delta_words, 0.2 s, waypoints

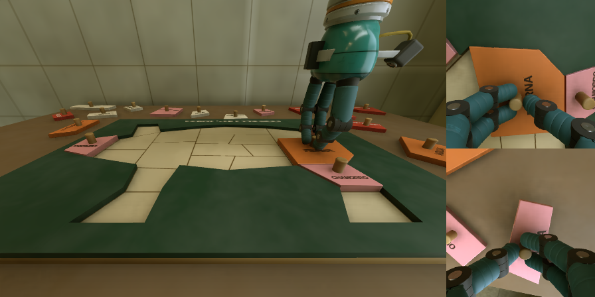R 476 79 137, 0 100 -1, 96 0 29, 2, tips 0 -9 145, 12 8 147, -12 11 147. L 156 101 225, 2 100 0, -15 0 -99, 5, tips 0 11 145, 12 -12 147, -12 -11 147. Base. Head 0 28. Camera 133, 0 47 88, 100 0 0

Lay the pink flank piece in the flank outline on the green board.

R up 19 tipaway 0 close 2t500503499i500499500m500496499 L right 0 open 16t500508500i500493500m500492500 B500500500
